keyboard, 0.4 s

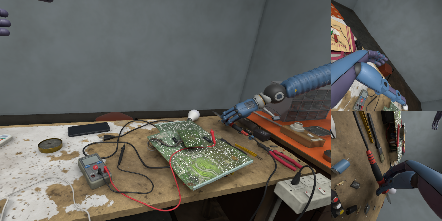R 349 357 807, -35 80 48, -85 -5 -53, 24, tips 15 20 145, 23 55 142, 6 63 141, -11 59 138. L -244 -22 343, 44 8 89, 88 -25 -41, 116, tips 15 27 139, 23 -111 142, 6 -111 142, -11 -111 137. Camera 1152, 4 37 93, 100 -10 0

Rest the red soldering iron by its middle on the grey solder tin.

R> r34 s2 x15 thumb 1 6 -1 index -1 -3 -1 L> s1
